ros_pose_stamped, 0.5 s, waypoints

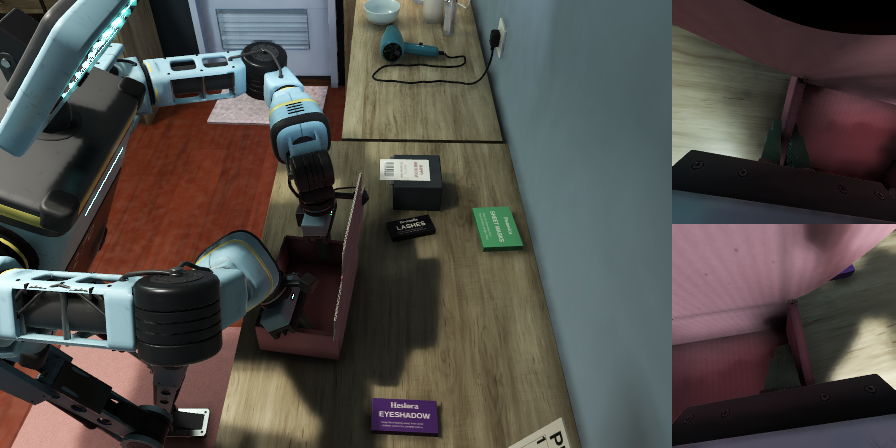R 509 -99 29, 53 -18 -82, -8 -98 17, 0. L 511 113 46, 8 -3 -100, -10 -99 2, 9. Base. Camera 616 -687 914, -7 71 -70, 100 7 -3
right_pose: {position: {x: 0.5087, y: -0.0989, z: 0.0290}, orientation: {x: 0.955, y: -0.017, z: 0.282, w: 0.092}}
right_gripper: {position: 0.0000}
left_pose: {position: {x: 0.5105, y: 0.1126, z: 0.0464}, orientation: {x: 0.998, y: -0.050, z: 0.039, w: 0.012}}
left_gripper: {position: 0.0090}
base: {forward: 0.0000, left: 0.0000, turn_left: 0.000}

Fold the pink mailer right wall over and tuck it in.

right_pose: {position: {x: 0.5082, y: -0.1041, z: 0.0170}, orientation: {x: 0.925, y: -0.003, z: 0.361, w: 0.121}}
left_pose: {position: {x: 0.5116, y: 0.1210, z: 0.0446}, orientation: {x: 0.998, y: -0.047, z: 0.038, w: 0.006}}
left_gripper: {position: 0.0001}
base: {forward: 0.0000, left: 0.0002, turn_left: 0.000}
